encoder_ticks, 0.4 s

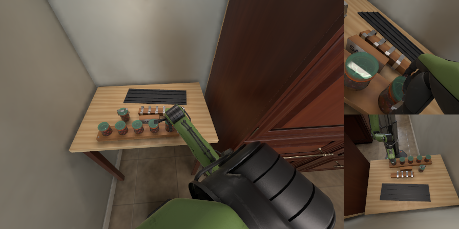R joints 5 18 115 -87 31, 486 -282 90, 0 -1 -100, 89 -45 1, 53, tips 15 0 124, 15 92 126, 6 43 70, -10 40 62. Torso joints 808. Base. Camera 111 -43 699, 52 -36 -77, -57 -82 0
2103,2258,3359,1054,2396,53,15,0,124,15,92,126,6,43,70,-10,40,62,808,0,0,2048

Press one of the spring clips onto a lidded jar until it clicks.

2128,2259,3388,993,2399,55,16,0,124,15,94,126,6,45,80,-10,40,66,808,0,0,2048
